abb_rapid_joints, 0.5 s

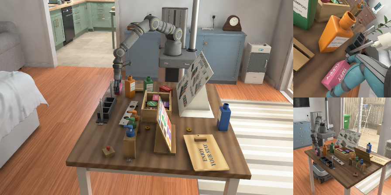R joints 40 59 -6 70 31 36 -64, 482 -348 47, -25 -4 -97, 97 -5 -24, 81, tips 13 -9 103, 18 89 104, 4 89 105. Torso joints 576. Base. Camera 1923 -19 692, -89 -9 -44, -10 99 1
MoveAbsJ [39.8,59.3,-6.1,69.6,31.3,35.5,-63.5], vmax, fine, tool0;
g_MoveTo 80.6;
Set_thumb [12.5,-9.3,103.3];
Set_index [18.3,89.4,104.0];
Set_middle [3.6,89.2,105.2];
Set_torso [576.4];
Set_base [0.0,0.0,0.0];

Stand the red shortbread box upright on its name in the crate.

MoveAbsJ [39.4,56.5,-6.8,70.5,30.7,37.3,-62.5], vmax, fine, tool0;
Set_thumb [12.6,-11.3,102.8];
Set_index [17.3,89.6,103.8];
Set_middle [3.6,89.2,105.1];
Set_base [0.0,0.1,0.0];
